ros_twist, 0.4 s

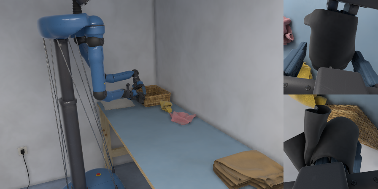R 508 56 164, 86 37 -35, -50 65 -57, 8. L 522 65 164, -7 -59 -80, -50 72 -49, 94. Base. Camera -389 -1885 788, 41 87 -28, 90 -44 -5

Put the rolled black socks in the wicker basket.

right_twist: {linear: {x: 0.000, y: 0.000, z: 0.000}, angular: {x: 0.00, y: 0.00, z: 0.00}}
right_gripper: {position: 0.000}
left_twist: {linear: {x: -0.008, y: -0.029, z: -0.034}, angular: {x: 0.00, y: 0.00, z: 0.00}}
left_gripper: {position: 0.094}
cmd_vel: {linear: {x: 0.000, y: 0.000}, angular: {z: 0.000}}
